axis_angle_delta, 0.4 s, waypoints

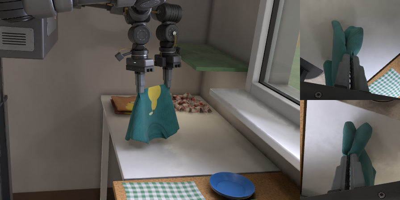R 463 -19 989, 8 -11 -99, -57 81 -14, 4. L 585 70 989, 8 -12 -99, 57 -81 14, 4. Base. Camera 316 -1285 1386, 14 94 -32, 99 -12 8

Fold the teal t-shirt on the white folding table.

right position: -0.4 -0.8 0.1; rotation: 0.00 0.00 1.00 11.0; gripper: 0.6
left position: -2.2 1.3 0.2; rotation: 0.00 0.00 1.00 10.6; gripper: 0.6
